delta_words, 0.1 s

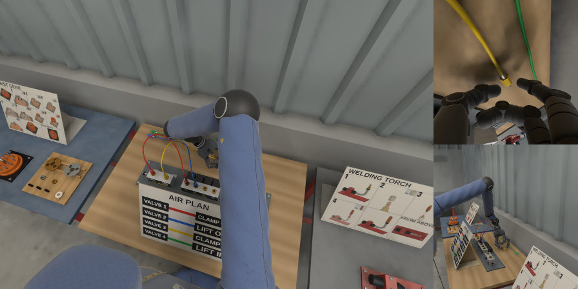R 19 1029 571, 57 82 -9, 67 -41 62, 1, tips 0 -20 169, 15 31 178, -15 -25 119. Base. Camera 1063, -1 84 55, 100 1 0

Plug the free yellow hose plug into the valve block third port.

R down 11 ccw 1t500500500i500500500m500500500 B500500500
